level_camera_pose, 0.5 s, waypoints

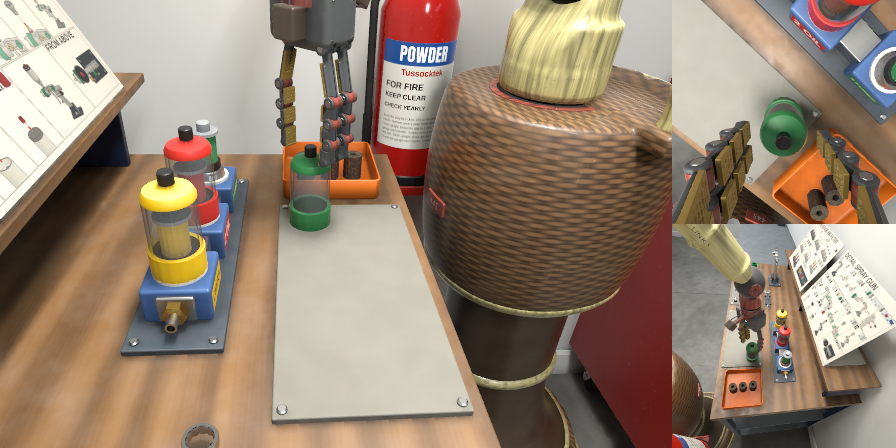R -24 251 605, 0 100 0, -76 0 65, 67. Camera 1242, 2 53 85, 100 -3 0
R494563401500600500424500565067

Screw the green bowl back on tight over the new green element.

R494576402
